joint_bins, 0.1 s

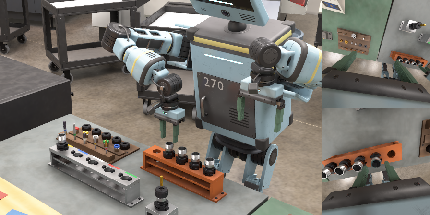R joints 118 23 -114 119 97 -68 91, 344 -69 166, -1 0 -100, 0 -100 0, 48. L joints 130 55 -96 90 -73 107 -143, 457 357 401, 0 0 -100, 0 -100 0, 110. Torso joints 504. Base. Camera 1644 998 1021, -70 -59 -40, -65 76 0

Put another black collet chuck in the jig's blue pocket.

127 128 127 128 127 129 128 111 128 128 128 128 128 128 128 255 128 128 128 128
